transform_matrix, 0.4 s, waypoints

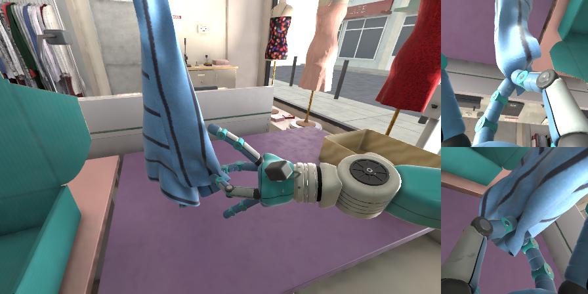R 434 -70 999, 49 86 -14, 87 -49 2, 0, tips 0 -5 122, 90 0 113, 0 8 122, -90 0 114. L 482 11 1316, 21 4 -98, -87 45 -17, 0, tips 0 5 121, 92 0 112, 0 -7 122, -92 0 112. Base. Head -12 28. Camera 166 -20 1203, 86 -18 -47, -21 -98 0
right matrix: 0.053 0.873 0.485 0.434 0.131 -0.488 0.863 -0.070 0.990 0.017 -0.140 0.999; gripper: 0.000; thumb: 0.000 -0.005 0.122; index: 0.090 0.000 0.113; middle: 0.000 0.008 0.122; ring: -0.090 0.000 0.114
left matrix: -0.435 -0.875 0.212 0.482 -0.891 0.452 0.038 0.011 -0.130 -0.173 -0.976 1.316; gripper: 0.000; thumb: 0.000 0.005 0.121; index: 0.092 0.000 0.112; middle: 0.000 -0.007 0.122; ring: -0.092 0.000 0.112
base: 0.000 0.000 0.000
head: -0.207 0.489

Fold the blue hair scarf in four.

right matrix: 0.107 0.938 0.329 0.448 0.331 -0.346 0.878 -0.112 0.938 0.014 -0.347 1.020; thumb: 0.000 0.002 0.118; middle: 0.000 -0.001 0.117
left matrix: -0.368 -0.906 0.211 0.473 -0.923 0.383 0.036 0.019 -0.114 -0.181 -0.977 1.318; thumb: 0.000 -0.002 0.117; middle: 0.000 0.002 0.116; ring: -0.091 0.000 0.112
head: -0.205 0.488
